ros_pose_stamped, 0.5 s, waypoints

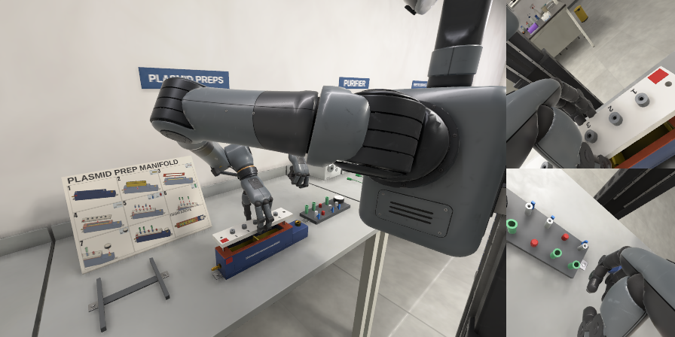R 517 -212 133, 41 2 -91, -87 31 -39, 8, tips 17 29 108, 25 64 109, 6 44 75, -13 40 66. L 418 117 130, -1 0 -100, 99 -16 -1, 53, tips 16 -10 124, 26 -79 125, 6 -79 124, -14 -43 56. Base. Camera -14 536 491, 69 -66 -30, -70 -72 -2
right_pose: {position: {x: 0.5166, y: -0.2124, z: 0.1330}, orientation: {x: -0.577, y: 0.789, z: -0.117, w: 0.175}}
right_gripper: {position: 0.0082}
right_thumb: {thumb_x: 0.0170, thumb_y: 0.0289, thumb_z: 0.1079}
right_index: {index_x: 0.0255, index_y: 0.0635, index_z: 0.1089}
right_middle: {middle_x: 0.0056, middle_y: 0.0436, middle_z: 0.0747}
right_ring: {ring_x: -0.0131, ring_y: 0.0401, ring_z: 0.0665}
left_pose: {position: {x: 0.4179, y: 0.1170, z: 0.1297}, orientation: {x: -0.761, y: -0.649, z: 0.004, w: 0.004}}
left_gripper: {position: 0.0527}
left_thumb: {thumb_x: 0.0163, thumb_y: -0.0101, thumb_z: 0.1237}
left_index: {index_x: 0.0265, index_y: -0.0793, index_z: 0.1248}
left_middle: {middle_x: 0.0056, middle_y: -0.0793, middle_z: 0.1245}
left_ring: {ring_x: -0.0136, ring_y: -0.0429, ring_z: 0.0563}
base: {forward: 0.0000, left: 0.0000, turn_left: 0.000}

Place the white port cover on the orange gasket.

right_pose: {position: {x: 0.5159, y: -0.2115, z: 0.1340}, orientation: {x: -0.577, y: 0.790, z: -0.116, w: 0.173}}
right_gripper: {position: 0.0084}
right_thumb: {thumb_x: 0.0171, thumb_y: 0.0289, thumb_z: 0.1079}
right_index: {index_x: 0.0257, index_y: 0.0633, index_z: 0.1088}
right_middle: {middle_x: 0.0056, middle_y: 0.0438, middle_z: 0.0738}
right_ring: {ring_x: -0.0132, ring_y: 0.0401, ring_z: 0.0666}
left_pose: {position: {x: 0.4204, y: 0.1079, z: 0.1216}, orientation: {x: -0.760, y: -0.649, z: 0.004, w: -0.001}}
left_gripper: {position: 0.0382}
left_thumb: {thumb_x: 0.0174, thumb_y: -0.0302, thumb_z: 0.1217}
left_index: {index_x: 0.0256, index_y: -0.0689, index_z: 0.1236}
left_middle: {middle_x: 0.0056, middle_y: -0.0699, middle_z: 0.1225}
left_ring: {ring_x: -0.0134, ring_y: -0.0430, ring_z: 0.0563}
base: {forward: -0.0001, left: 0.0000, turn_left: 0.000}
